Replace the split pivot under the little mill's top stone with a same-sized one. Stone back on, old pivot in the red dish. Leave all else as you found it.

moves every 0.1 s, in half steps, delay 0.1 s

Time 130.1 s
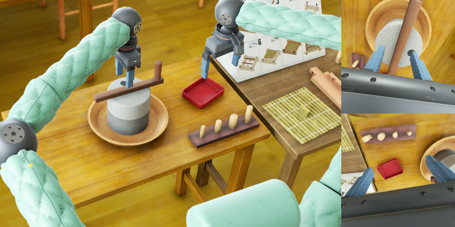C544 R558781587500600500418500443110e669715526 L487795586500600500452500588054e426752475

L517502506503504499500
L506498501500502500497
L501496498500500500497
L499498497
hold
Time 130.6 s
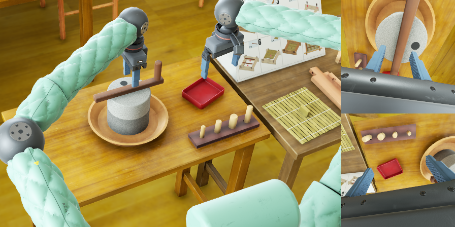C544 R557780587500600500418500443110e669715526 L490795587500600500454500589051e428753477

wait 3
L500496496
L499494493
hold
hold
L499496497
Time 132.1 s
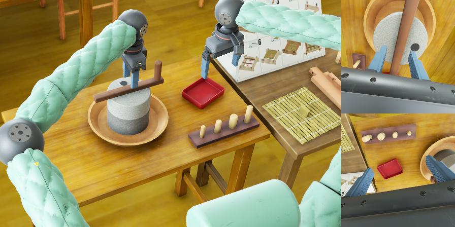C544 R557780587500600500418500443110e669715526 L489800588500600500454500589046e427756478

L499530502e509520513
L499524497
L500520496
L499510497
L499502497
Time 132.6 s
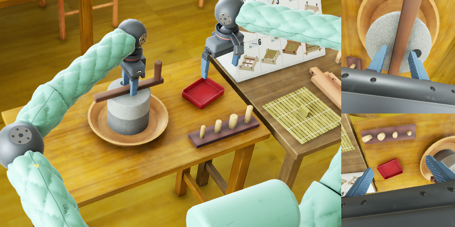C544 R557780587500600500418500443110e669715526 L489808589500600500453500589046e427759478

hold
L499496497500500500460
L499496497500500500460
L499496497500500500460
L499496497500500500475
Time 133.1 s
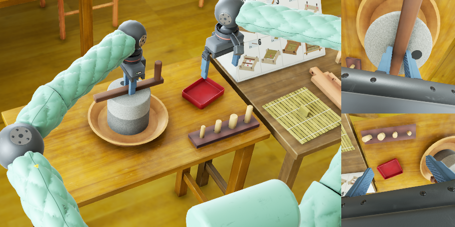C544 R557780587500600500418500443110e669715526 L489808589500600500453500588023e427759478

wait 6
L499488497
L499478497
L499464497
L500450496
L500430496e523476508
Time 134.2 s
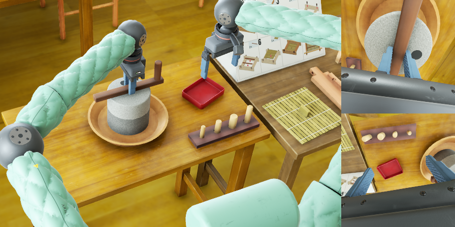C544 R557781588500600500418500443110e669715526 L489808589500600499454501589024e427759478

R500494491502500501497 L500414496e525468507
R490498493 L496392494e522474504
R476506495500500500490 L488404492e518480504
R454516499 L468430492e507486499
R438524500500500500491 L445458490e491498491
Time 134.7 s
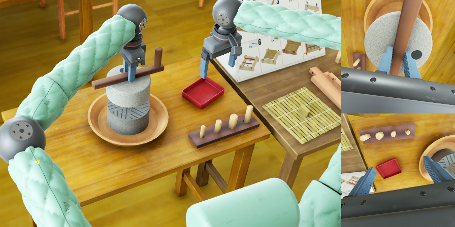C544 R554782587500600500418500443100e664713528 L487791589500600499454500589024e427752476

R423530499 L420468487e477504483
R415530498500500500490 L409472482e471506478
R410532498e412520561 L404476479e467508476
R412532499502500501491e421540571 L406476479e469510477
R414536500e420550573 L405476482e471510478
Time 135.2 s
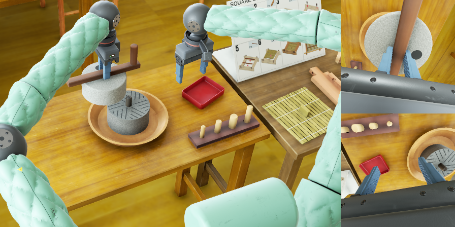C544 R531791588500600500418500443072e645713539 L464790585500600500454500589024e416753467

R412534499502500501490e414550570 L403476481e475512477
R412532499e414556566 L405478480e475512482
R410532498499500502491e405544557 L410476480e482512483
R410534498e397526541 L424476483e486512491
R415530498502500501494e396516529 L442476486e495510497
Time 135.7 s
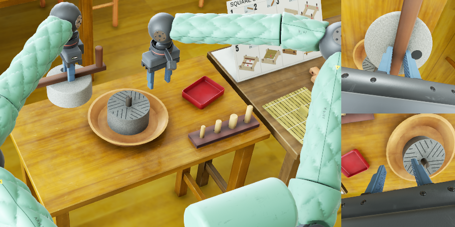C544 R507801589500600499418500443053e624721551 L438791581500600500454500589024e406755458

R428526498e409528530 L463476489e500508504
R441522499502500501497e430548538 L477474494e507508508
R456516499e443546533 L493474497e514506513
R472508498 Le512506517
R486500496 Le512506517
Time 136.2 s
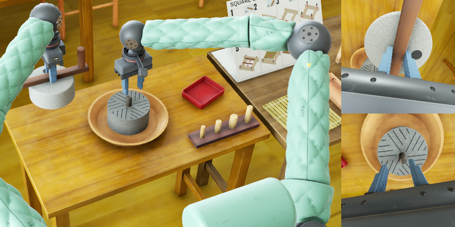C544 R489809590500600500418501443044e610727557 L430791580500600500453500589024e404755456

Le512506517
Le512506517
L500476496e514508517
R501496498 Le512508517
Le512506517
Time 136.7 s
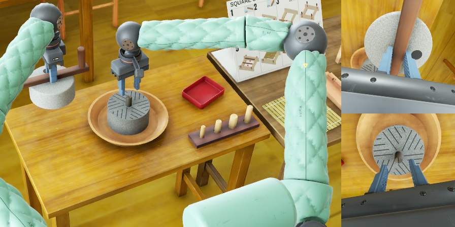C544 R489809589500600501418501443044e610727557 L429791579500600500453500588024e404755456

Le516504518
R503494495 Le516504518
R503490495 Le512506517
R501492494 Le512506517
Le512506517
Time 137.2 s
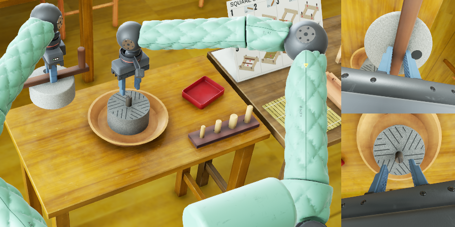C544 R489808589500600501418500443044e610726557 L430791580500600500453500588024e404755456

Le514506517
Le514506517
Le512504517
Le512504517
R502496496500500500497 Le512504517
R500506496 Le512504517
R498516495499500502500 Le516504518
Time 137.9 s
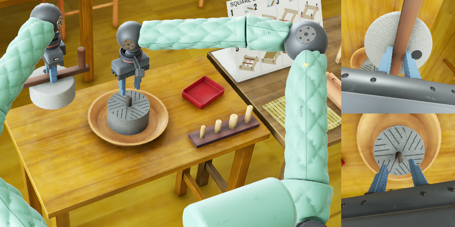C544 R489810589500600500418500443041e610727557 L430791580500600500453500588024e404755456

R497524497499500502497 Le516504518
R499528497 Le512506517
R500528496 Le512506517
R500526496 Le512506517
R500520496 Le512506517
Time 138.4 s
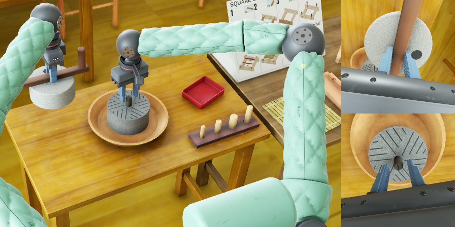C544 R488818589500600500418500443038e609730559 L430791580500600500453500588024e404755456

R502516496 Le512506517
Le514506517
Le514506517
R500494496500500500462 Le514506517
Le514506517
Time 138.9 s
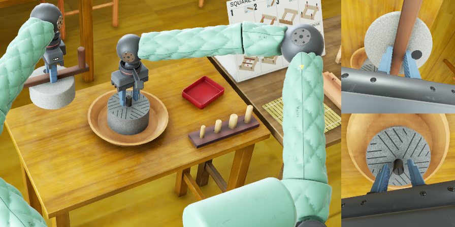C544 R489820589500600500418499443038e609731559 L430791580500600500453500588024e404755456

Le514506517
Le514506517
Le514506517
Le514506517
Le512506517
Le512506517
Le512506517
Le512506517
Le512506517
Le512506517
R499494497 Le512506517
Le512506517
Le512506517
Le512506517
Le512506517
Le512506517
Le512506517
R499492497 Le512506517
R497482497 Le512506517
R497470497 Le512506517
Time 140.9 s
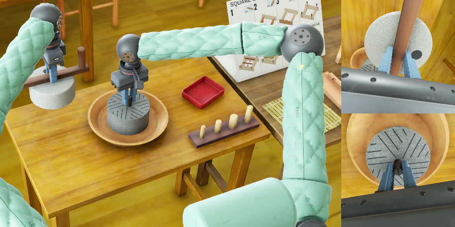C544 R489820589500600499417500444018e609731559 L430791580500600500453500588024e404755456

R497456497 Le512506517
R497440497 Le512506517
R498430495 Le515508520
R500414496 Le515506520
R504414500 Le515506520
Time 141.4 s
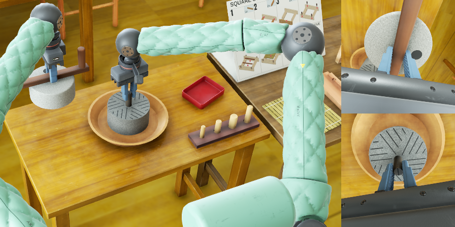C544 R488810589500600500418499443018e610727557 L430791580500600500453500589024e403755455

R515448505 Le517508521
R535486520 Le517508521
R555500534 Le516506518
R575506542 Le513504515
R587510545 Le513502515
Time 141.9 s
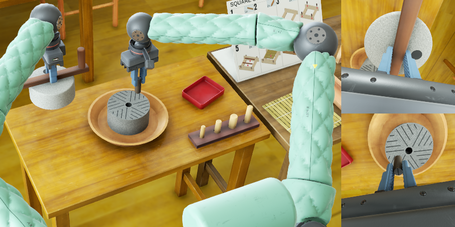C544 R500804596499600499418499443018e621728556 L429792580500600500453500588024e404756456

R590512544 Le513502515
R591512547 Le512504517
R588512548 Le514504517
R587514549 Le514504517
R587514549 Le514504517
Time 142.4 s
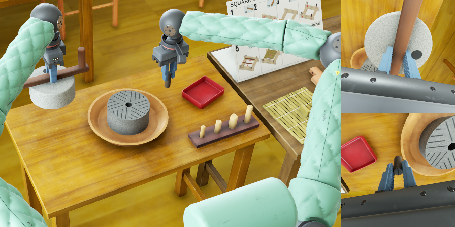C544 R525809610499600499418499443018e640736556 L430791579500600500453500588024e404756456

R590514548 Le514502517
R589516546 Le514502517
R585522544 Le514502517
R571528537 Le518502519
R556530531 Le518502519
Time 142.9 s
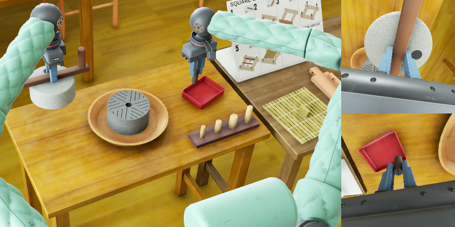C544 R548816623499600499418499443018e655744554 L430791580500600500453500589024e404755456

R535526519 Le516504518
R521518507 Le514504517
R508506502 Le516504518
Le518504519
Le517506521
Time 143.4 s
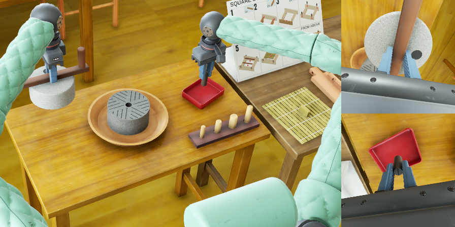C544 R553821627500600500418499443018e658748554 L430791580500600500453500588024e404755456

Le517506521
R502494496 Le516502518
Le516502518
Le516502518
R500496496 Le516502518
R500508496 Le516502518
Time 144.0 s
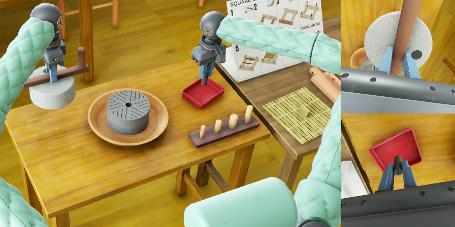C544 R553821627500600500418499443018e658747554 L430791580500600500453500589024e404756456

R500522496 Le516504518
R502534496 Le516504518
R502538496 Le516504518
R502532496 Le516504518
R500520496 Le516504518
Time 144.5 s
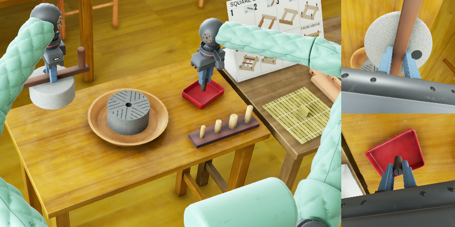C544 R553830627500600499418499443018e657750555 L430791580500600500453500588024e404756456

R500516496 L500474496e518504519
R502530496500500500524 Le516504518
R502522496 Le516504518
Le516502518
Le514504517
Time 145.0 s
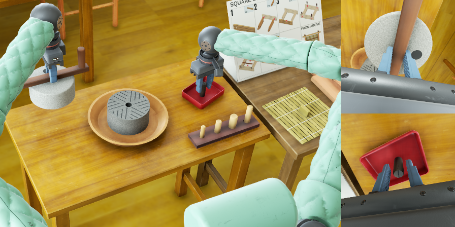C544 R553837627500600499418499443042e657752556 L430791580500600500453500588024e404756456

Le514504517
Le514504517
Le516504518
Le516504518
Le517506521
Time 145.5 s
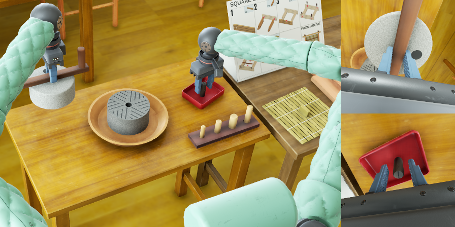C544 R553837627500600499418499443042e657752556 L430791580500600500453500588024e404755456

Le516504518
Le514502517
Le518502519
R502492496 Le516502518
R501480498 Le516504518
R499464497 Le516504518
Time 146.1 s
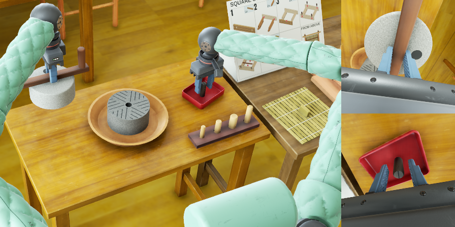C544 R553836627500600499418499443042e657752556 L430791580500600500453500588024e404755456

R500448496 Le516504518
R502440490 Le516504518
R506444474 Le516504518
R510456454 Le516504518
R516474432 Le516504518
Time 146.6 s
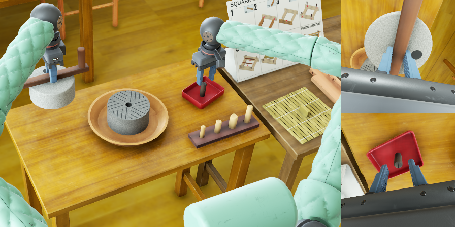C544 R554823622499600500418499443042e661749553 L430791580500600500453500588024e404755456

R518488414 Le516504518
R520494404501500498500 Le516504518
R523496403 Le514504517
R522498400 Le514504517
R523498403 Le514504517
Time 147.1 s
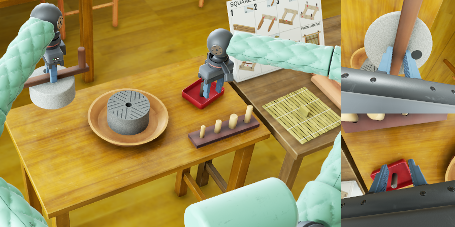C544 R559822600500600501418500443042e676752545 L430791580500600500453500589024e404756456

R520496414 Le514504517
R516498428 Le514502517
R511498448 Le514502517
R507496466500500500500 Le514502517
R502496481 Le514502517
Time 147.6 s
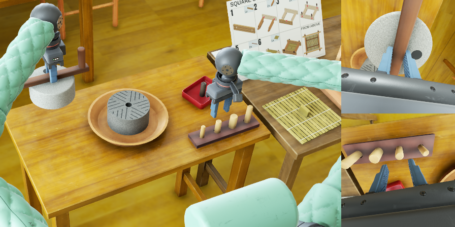C544 R564822581500600501418500443042e684757541 L430791580500600500453500588024e404756456

Le514502517
Le514502517
Le514502517
Le514502517
Le514502517
R502496496500500500497 Le514502517
R501506498 Le514502517
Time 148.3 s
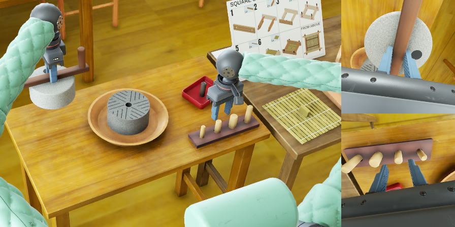C544 R564823580500600500418500443042e685757541 L430791580500600500453500589024e404756456

R499516497 Le514502517
R499524497 Le514502517
R499528497 Le514502517
R500528496 Le514502517
R502526496 Le514502517
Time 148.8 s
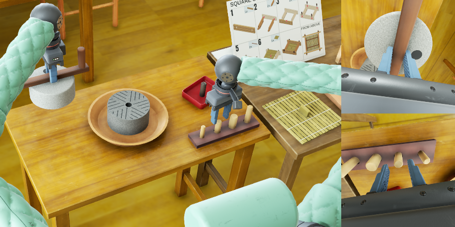C544 R564829581500600500418500443039e684759542 L430791580500600500453500588024e404756456

R502520496 Le514502517
R499514497 Le514502517
Le514502517
R502498496 Le514502517
R502496496500500500461 Le514502517
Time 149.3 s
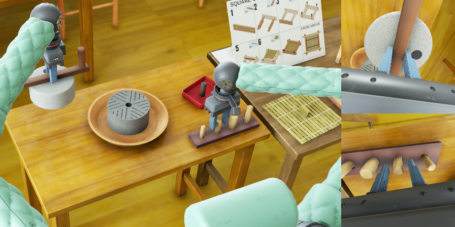C544 R563834581500600500418500443039e684760542 L430791580500600500453500588024e404756456

Le514502517
Le514502517
Le514502517
Le514502517
Le514502517
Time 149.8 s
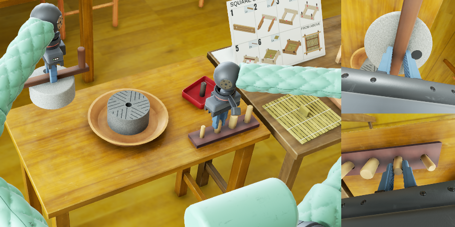C544 R564835581500600500418500443018e684760542 L430791580500600500453500588024e404756456

Le514502517
Le514502517
Le514502517
Le514502517
Le514502517
Le514502517
R502488496 Le514502517
R500476496 Le514502517
R497468497 Le514502517
R495468497 Le514502517
R487464499 Le514502517
R478452499 Le514502517
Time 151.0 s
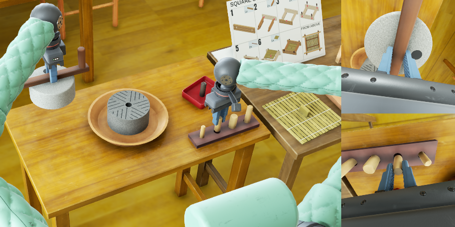C544 R563829581500600500418500443018e683757542 L430791580500600500453500588024e404756456

R461444499 Le514502517
R439440503 Le514502517
R421446505 Le514502517
R409460506 Le514502518
R402470507 Le514502517
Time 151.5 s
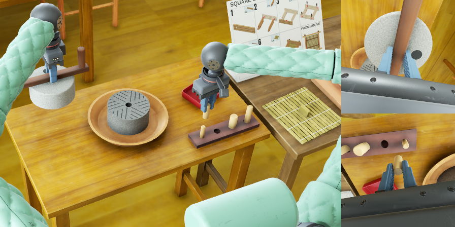C544 R547815583501600500418500443018e665742547 L429791580500600500453500588024e404756456

R399476508 Le514502517
R397476507 Le514502517
R398478506 Le516504518
R400478506 Le514504517
R399480508 Le514504517
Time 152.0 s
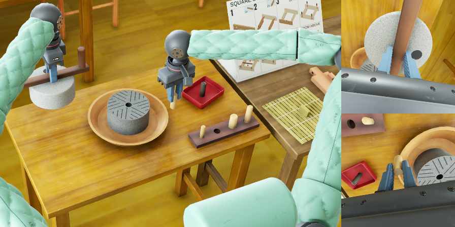C544 R519810586501600500418500443018e638731554 L430791580500600500453500588024e404756456

R406484507 Le514504517
R416488505 Le514504517
R425496505 Le514504517
R437504504 Le516504518
R449510501 Le516504518
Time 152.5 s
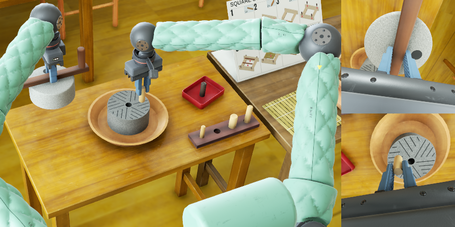C544 R495808588500600500418500443018e615728557 L430791580500600500453500588024e404755456

R465508499 Le512504517
R481504498 Le512504517
R494498499 Le512504517
Le512506517
Le512506517
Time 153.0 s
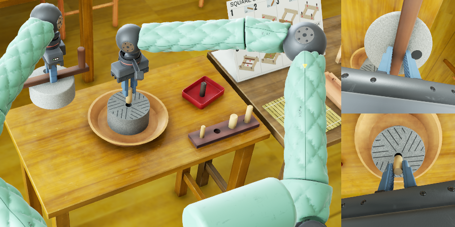C544 R489811589500600500418500443018e610728558 L430791580500600500453500588024e404755456

R500496496 Le512506517
Le512506517
Le512506517
R502498496 Le512506517
R502500496 Le512504517
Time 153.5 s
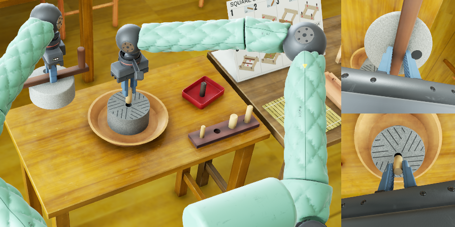C544 R489811589500600500418500443018e610728558 L429791580500600500453500588024e404755456

R500504496 Le512504517
R499506497 Le512504517
R499508497 Le512506517
R500510496 Le512506517
R502514496 Le512506517
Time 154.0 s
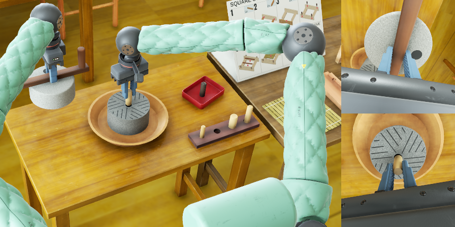C544 R488814589500600500418500443018e609729558 L430791580500600500453500588024e404755456

R502514496 Le512506517
R502516496 Le512506517
R502524496 Le512506517
R499526497 Le512506517
R499528497 Le512504517
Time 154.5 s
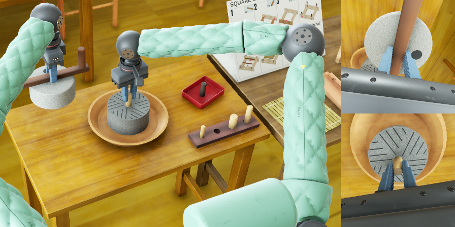C544 R488818589500600500418500443018e609731559 L430791579500600500453500589024e404755456

R502522496 Le513504515
R502516496 Le513504515
Le511504514
Le513504515
Le513504515
Le513504515
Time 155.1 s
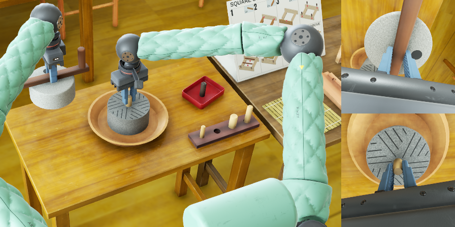C544 R488820589500600500418500443018e609732560 L430791580500600500453500588024e404756456

Le513504515
Le513504515
R500510496 Le513504515
R500514496 Le513504515
R502516496 Le513504515
Le513504515
Le513504515
Le513504515
Le511504514
Le511504514
Le511504514
Le511504514
R502510496 Le511504514
R502504496 Le511504514
R502500496 Le511504514
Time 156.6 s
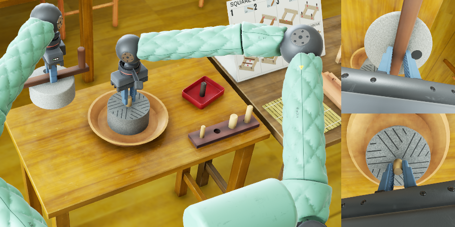C544 R488820589500600500418500443018e609732560 L430791580500600500453500588024e404756456

R502494496 Le511504514
R502492496 Le511504514
Le511504514
Le514506517
Le512504517
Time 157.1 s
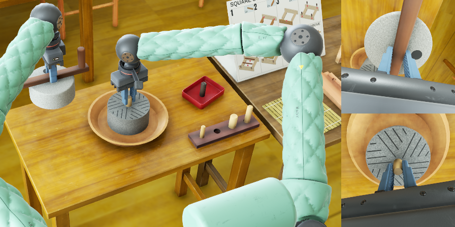C544 R488820589500600500418500443018e609732559 L429791580500600500453500588024e404755456

Le512504517
Le512504517
R500492496500500500526 Le516504518
Le514504517
Le514506517
R501496498 Le514506517
Le514506517
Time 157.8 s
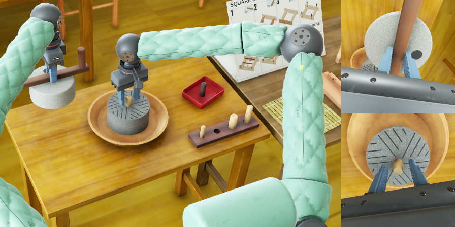C544 R489820589500600500418500443044e609731559 L430791580500600500453500589024e404755456

R499488497 Le512506517
R500474496 Le512506517
R503456495 Le512506517
R504440495500500500504 Le512506517
R518436495 L508474497e518506519
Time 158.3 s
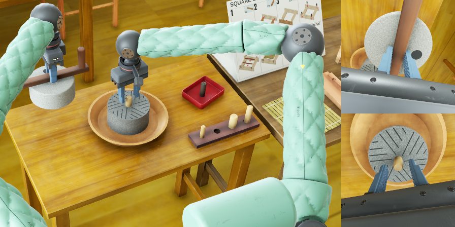C544 R489814589500600500418500443044e610729558 L430791580500600500453500588024e404755456

R538442494500500500513 L518476499e520506523
R565456493 L536478503e524508529
R586468491500500500508 L553480505e528506531
R598476488 L569482508e534502536
R601480487500500500509 L582482509e541502541
